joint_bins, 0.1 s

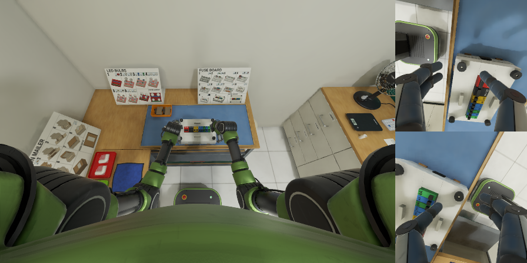R joints -9 0 89 17 -52 152, 519 -125 142, 1 0 -100, -86 -51 -1, 70, tips 0 -44 145, 12 42 147, -12 43 147. L joints -14 -1 90 -15 -51 -156, 517 135 141, 1 0 -100, 100 8 1, 69, tips 0 44 146, 12 -42 147, -12 -42 147. Torso joints 841. Base. Head 0 63. Camera 97 0 1027, 45 0 -89, 0 -100 0

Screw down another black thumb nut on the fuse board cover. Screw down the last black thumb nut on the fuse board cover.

134 124 140 130 117 125 161 128 128 128 128 128 128 128 128 128 131 123 140 126 119 130 161 128 128 128 128 128 128 128 128 128 128 128 128 128 128 128
